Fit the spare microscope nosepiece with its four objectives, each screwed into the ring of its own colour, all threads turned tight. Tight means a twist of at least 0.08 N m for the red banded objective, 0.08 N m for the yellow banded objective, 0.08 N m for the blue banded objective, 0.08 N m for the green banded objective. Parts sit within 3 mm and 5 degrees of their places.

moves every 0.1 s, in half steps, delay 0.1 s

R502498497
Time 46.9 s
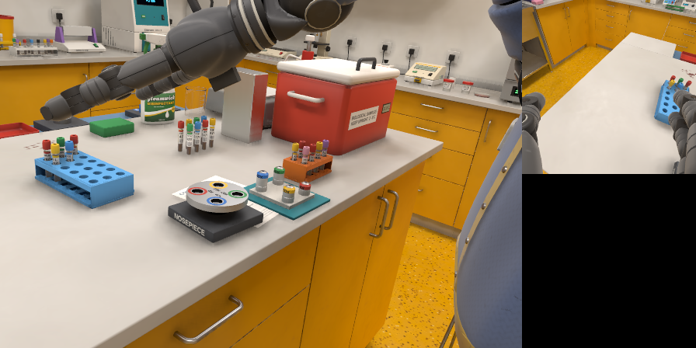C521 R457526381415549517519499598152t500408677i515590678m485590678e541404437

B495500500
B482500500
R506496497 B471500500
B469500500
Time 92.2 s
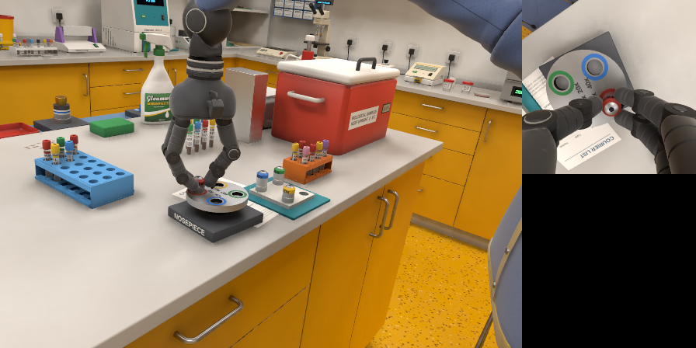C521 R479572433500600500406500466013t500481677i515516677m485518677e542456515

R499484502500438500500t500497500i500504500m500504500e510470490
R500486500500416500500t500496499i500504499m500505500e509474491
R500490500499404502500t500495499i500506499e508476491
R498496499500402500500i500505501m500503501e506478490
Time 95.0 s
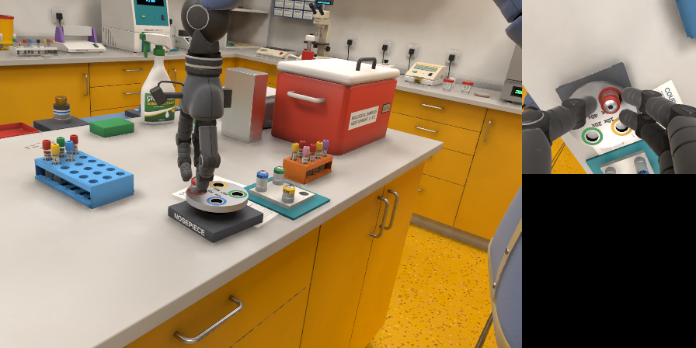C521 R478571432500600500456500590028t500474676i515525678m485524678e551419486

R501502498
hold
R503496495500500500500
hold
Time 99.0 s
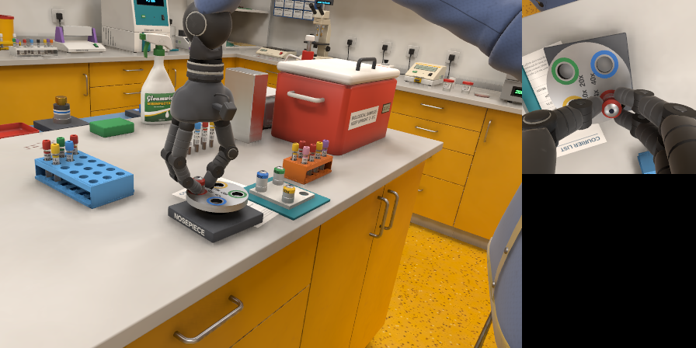C521 R479573433500600500413500450012t500482676i515515677m485517678e541461516

R500496496500530500500e503480490
R500496496500512500500
hold
hold
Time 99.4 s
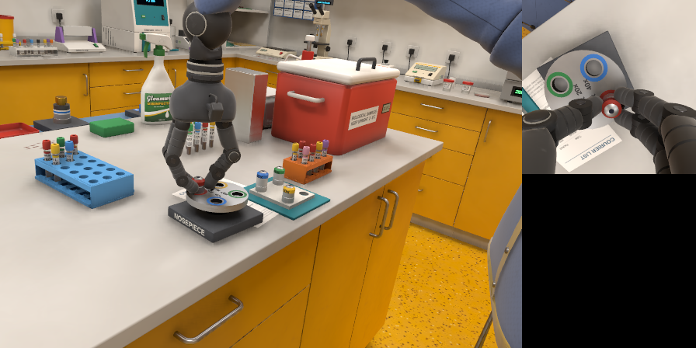C521 R479573432500600500405500469012t500482676i515515677m485517678e542457515

R499494497t500509496i500495498m500492497e504492497
R499492497500496500500t500502499i500499499m500498499e507478492
R499486497500482500500t500499500i500501500m500501500e511464485
R501482498500466500500t500498500i500502500m500503500e511464488
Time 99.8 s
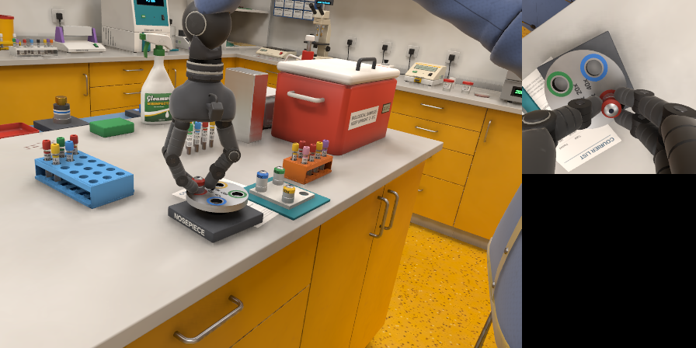C521 R479573432500600500406500466014t500480676i515516677m485518678e542455513

R501482498499438502500t500498500i500504500m500504500e510470490
R500486500500414500500t500496500i500506500m500505500e509474491
R500494500500408500500t500495500i500506500m500505500e507478488
R498496499500412500500t500496500i500505501m500503500e502494497
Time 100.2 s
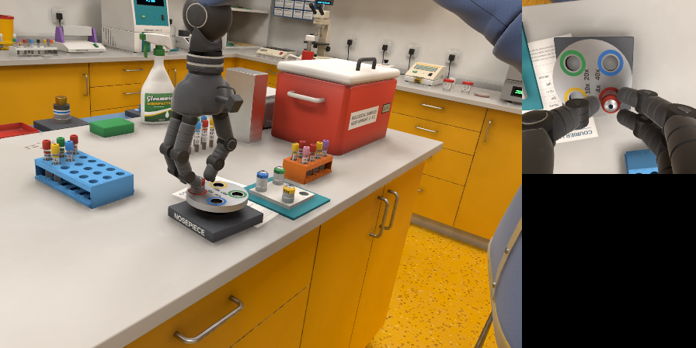C521 R478570433500600500434500425022t500477677i515520677m485522678e545447510

R498498499500412500500
R498498499500408500500
R499498497500404500500
R499496497500402500500e504478484
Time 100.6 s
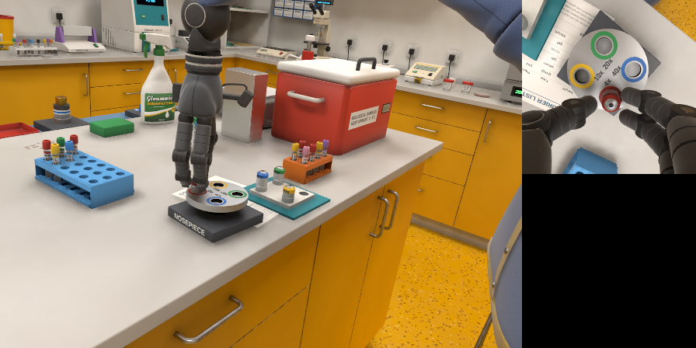C521 R478570433500600500495500400028t500474677i515524678m485524678e545444509

R499496497498404499500
R498496495498402499500e504476481
R497498496499404502500
R498498495499402502500e505474480
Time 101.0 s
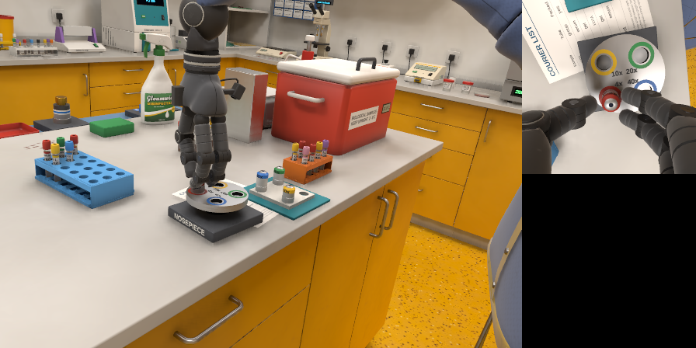C521 R477570433500600500563500422028t500474677i515524678m485524678e546439505

R500498496500404500500
R500496496500402500500
R501498494500400500500e504476477
R502498497499400502500
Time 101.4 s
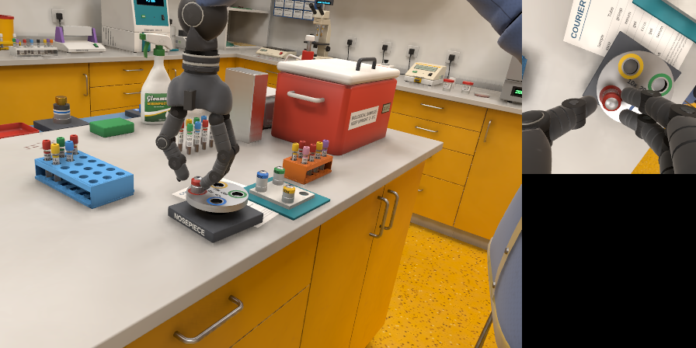C521 R477570432500600500599500485028t500474677i515524678m485524678e547433500

R503496495499400502500e506474473
R503496495500398500500
R501496494500396500500e503474470
R502498497498398499500
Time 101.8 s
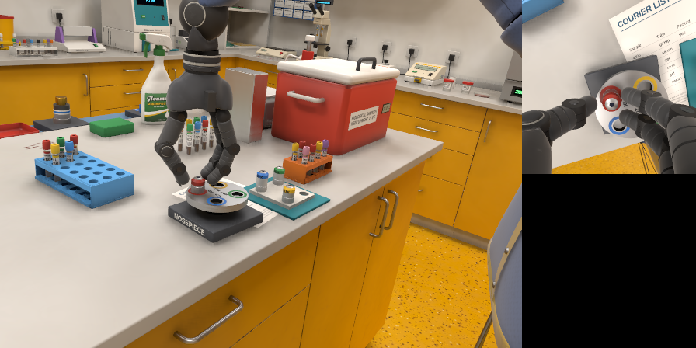C521 R477570432500600500583500556028t500474677i515524678m485524678e549427494

R504498497498398499500e507476472
R504498497500398500500
R504496497499398502500
R505500496499398502500e503478470
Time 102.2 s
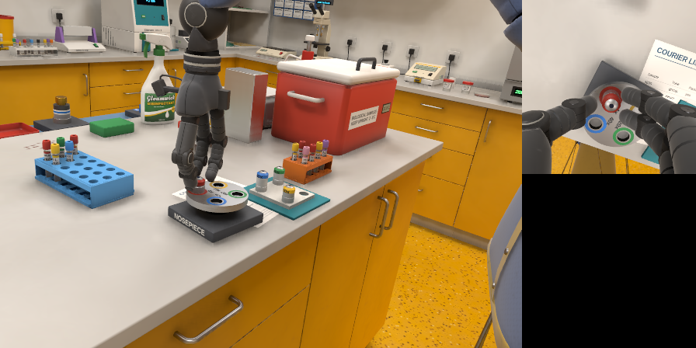C521 R478570431500600500520500598028t500474677i515524678m485524678e551421487

R504504497500402500500
R504508497500418500500e493504496
R501510498498440499500e488530530
R502508501498466499500e489530533
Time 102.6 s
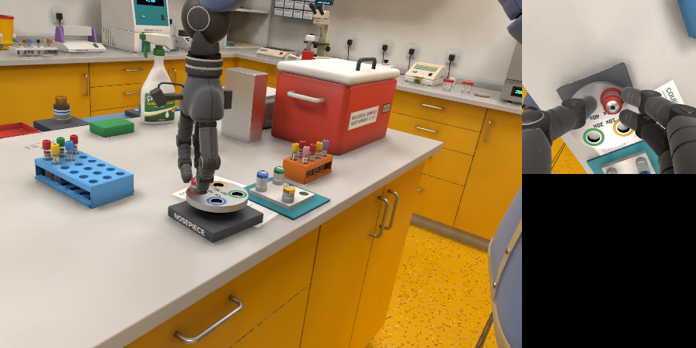C521 R478572431500600500456499590028t500474677i515524678m485524678e551417482

R503502499500488500500e492516514
hold
R501496494
hold
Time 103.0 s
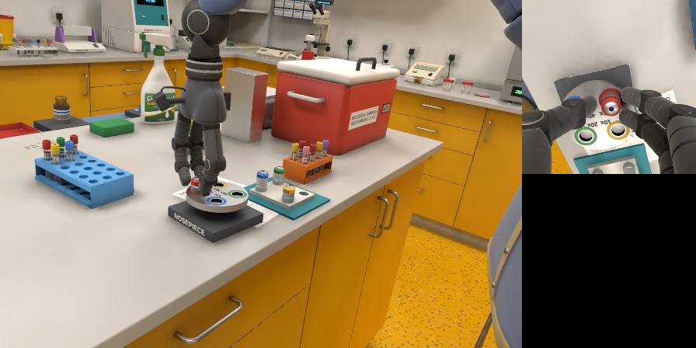C521 R478573431500600500447500585028t500474677i515524678m485524678e550420486

R501498498500500500500
R501500498t500505500i500495500m500495500
R501500498e492516514
R502500497t500505500i500495500e490522522
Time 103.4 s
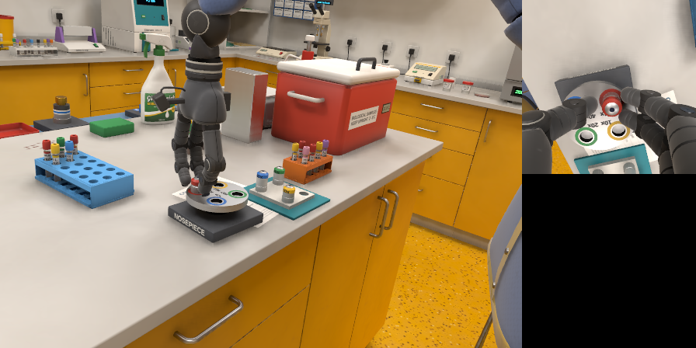C521 R478573431500600500447500585024t500476677i515522678m485522678e550420486

R502502497t500505500i500495500m500495500e490524522
R501502498500502500500t500505500i500495500m500499500e490522517
R500500496500504500500t500505500i500500499m500501500e494514510
R500498496500514500500t500503499i500497499m500498499e494510506
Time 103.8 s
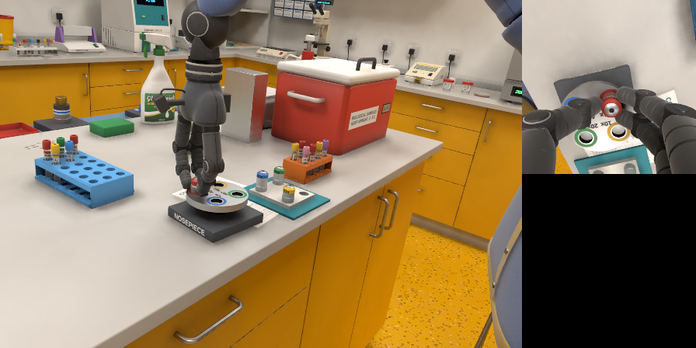C521 R478573432500600500448500586016t500481677i515518679m485519678e549424490

R500498496502528501500t500508496i500493497m500492497
R499498497502550501500t500513494i500487496m500487496
R497498496500576500500t500514493i500487495m500487495
R497496496500596500500t500514494m500488496
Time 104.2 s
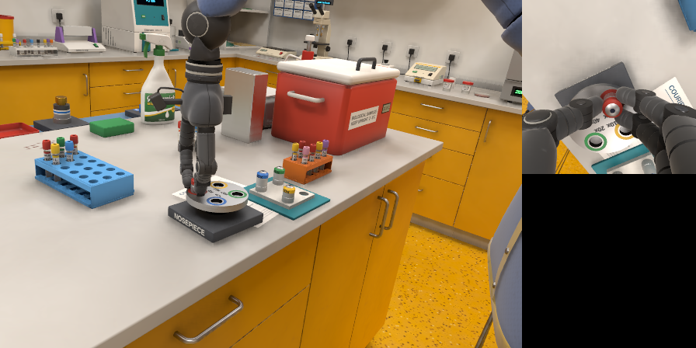C521 R478574431500600500475500597013t500482676i515517678m485518678e548426492

R497496496500602500500e490532526
R497496496500600500500
R499496497502602501500
R498496499503602499500e490532522
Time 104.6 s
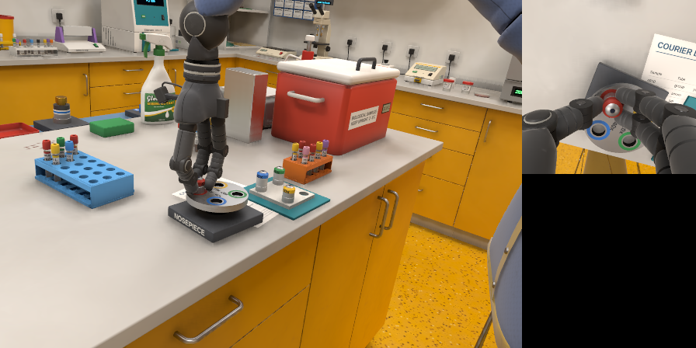C521 R478574431500600500547500588012t500483676i515517678m485517678e547433498

R499496497501600498500
R501496498500598500500e494530524
R501496498502598501500
R501496498502596501500
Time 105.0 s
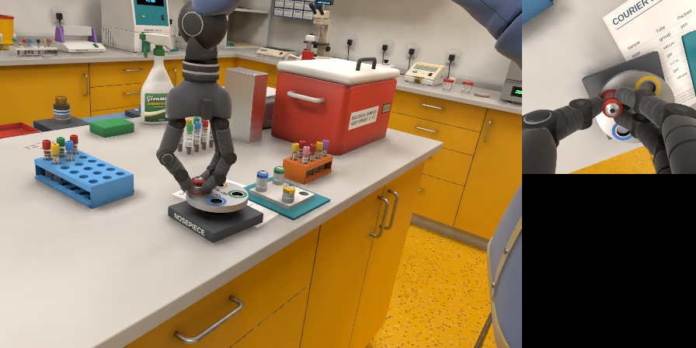C521 R477574432500600500595500532012t500482676i515517678m485517677e545439503

R501496498500598500500e494530519
R501496498500598500500
R502496497501596498500
R502496497501594498500e494528515
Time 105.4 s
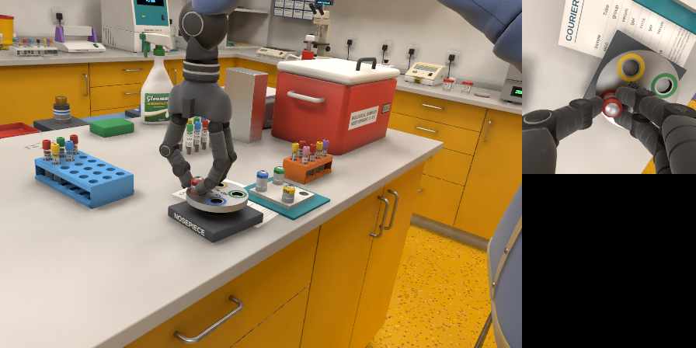C521 R477574433500600500592500461012t500482676i515517678m485517677e544445508

R502496497502592501500e498512508
R505496496502590501500e500506504
R503496495500594500500
R503496495500596500500e495526513
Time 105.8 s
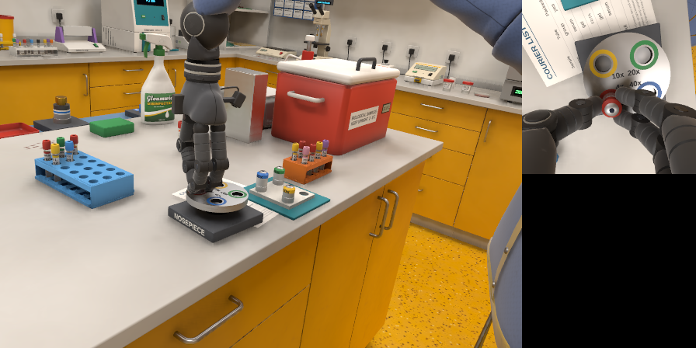C521 R478574433500600500546500411012t500482676i515517678m485516677e544448510

R503496495500598500500
R503496495501598498500e493526512
R503496495501598498500
R504496493502596501500e494524510
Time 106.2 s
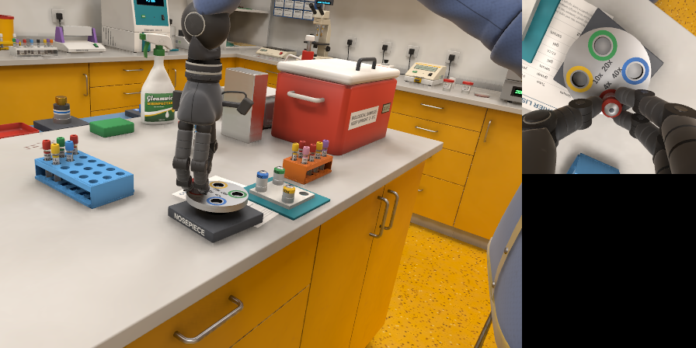C521 R478574433500600500475500403012t500482676i515516678m485516677e543453513

R504496493502598501500e496524511
R502496492500598500500e494526510
R502496492500588500500e496518507
R501496494500566500500e501494498
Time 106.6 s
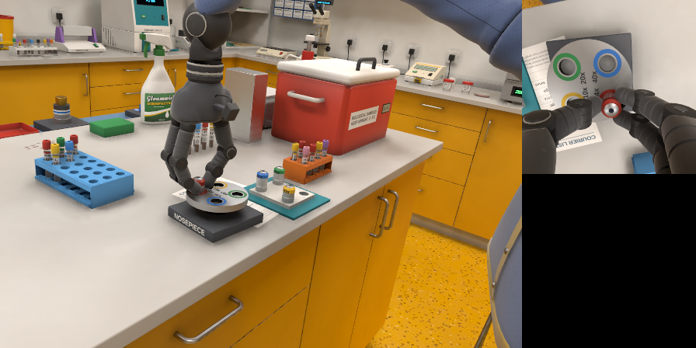C521 R479574433500600500417500444012t500482676i515516677m485516677e542458515

R501496494500542500500e504478489
R501496494500520500500
hold
hold
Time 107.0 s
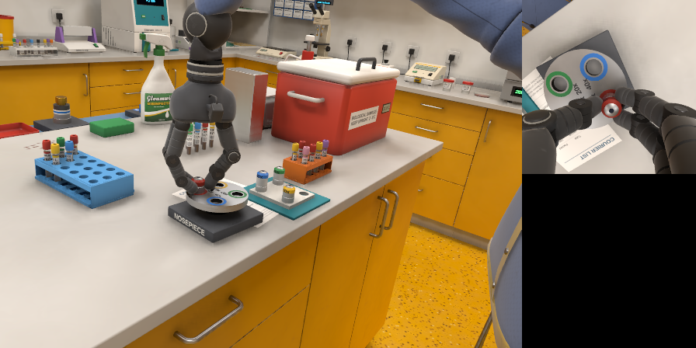C521 R479574433500600500405500469012t500482676i515516677m485516677e542455514

R501494494t500510496i500493498m500494498
R501490494500496500500t500502499i500498499m500499499
R500486496500484500500t500499500i500501500m500501500
R500482496500464500500t500498500i500502500m500502500
R502480497500436500500t500497500i500503500m500503500e508476493
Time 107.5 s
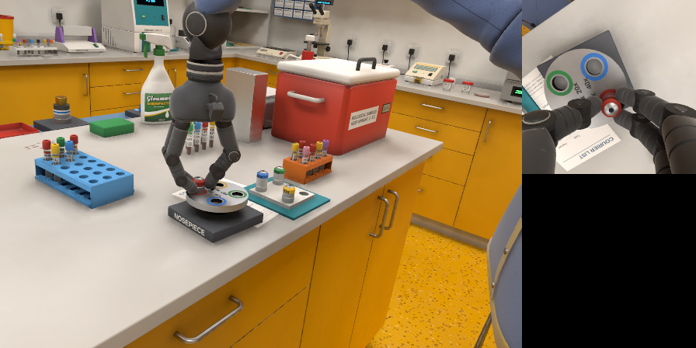C521 R479573433500600500407500464015t500480677i515517678m485517678e542455514

R501486498500414500500t500496500i500506500m500505500e509472489
R498492499500404500500t500496500m500506500e508474491
R498496499498404499500t500497500e504480489
R498498499498402499500i500502500
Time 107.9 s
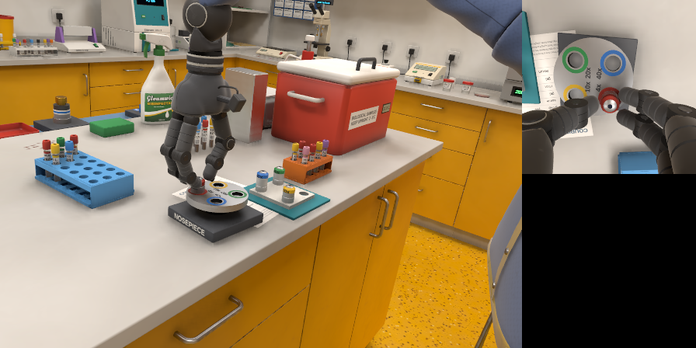C521 R478570432500600500441500419024t500476677i515522678m485522678e544449511

R498498499500402500500t500499500m500501500e504480489
R498498499499402502500i500501500
R499498497499404502500e504476484
R499498497500404500500
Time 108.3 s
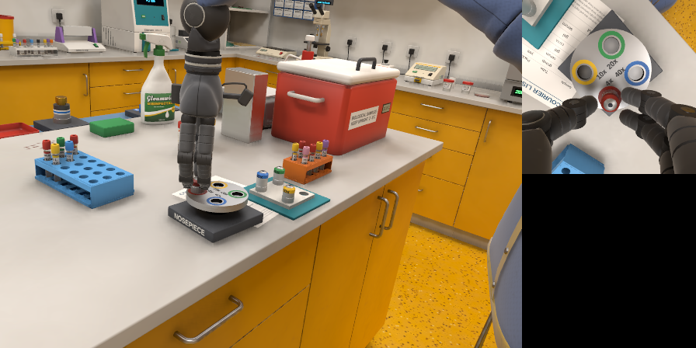C521 R478570433500600500510500401028t500474677i515524678m485525678e545444509

R498496495500404500500
R497498496500402500500e504478481
R499496497499402502500
R502496497500402500500e505474480
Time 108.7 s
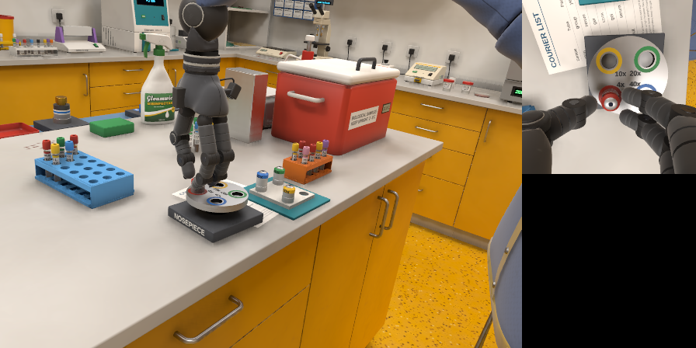C521 R477570432500600500574500432028t500474677i515524678m485525678e546438504

R501496494500402500500
R501498494500402500500e504476477
R500498496499400502500
R500498496497400501500e507474474
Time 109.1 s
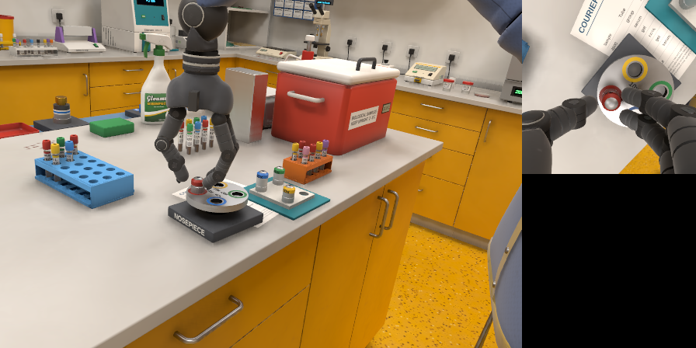C521 R477570432500600500600500499028t500474677i515524678m485525678e547432499

R503498495498398499500
R503496495500398500500
R503496495500398500500
R504498497500398500500e505474471
